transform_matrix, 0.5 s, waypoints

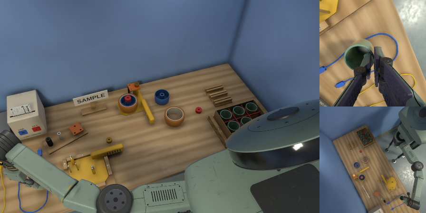R 510 605 110, 0 0 -100, -86 51 0, 4. Base. Camera -33 351 1031, 60 -25 -76, -36 -93 3
matrix: -0.507 -0.862 -0.001 0.510 -0.862 0.507 0.002 0.605 -0.001 0.002 -1.000 0.110; gripper: 0.004
base: 0.000 0.000 0.000

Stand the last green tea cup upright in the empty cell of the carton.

matrix: -0.507 -0.862 -0.001 0.510 -0.862 0.507 0.002 0.543 -0.001 0.001 -1.000 0.182; gripper: 0.000
